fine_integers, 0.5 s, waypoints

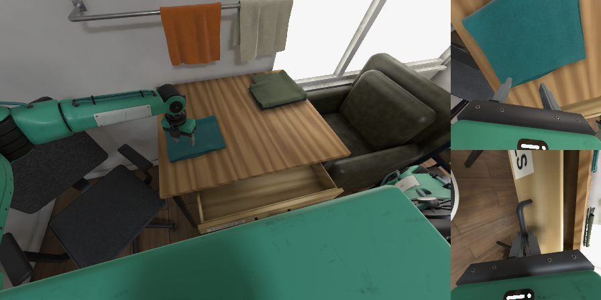R 239 -244 716, 79 -1 -62, 62 -1 79, 12. L 583 34 884, 0 0 -100, -51 -86 0, 60. Base. Head -14 54. Camera 125 -19 1435, 56 -14 -82, -25 -97 0
23888,-24416,71618,16917,16663,8101,1198,58345,3409,88370,-30250,8356,-58,6031,0,0,0,-2501,9500

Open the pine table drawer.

19930,-24385,71271,17522,17159,7708,601,58332,3379,88352,-30243,8354,-60,6031,2,5,2,-2498,9497
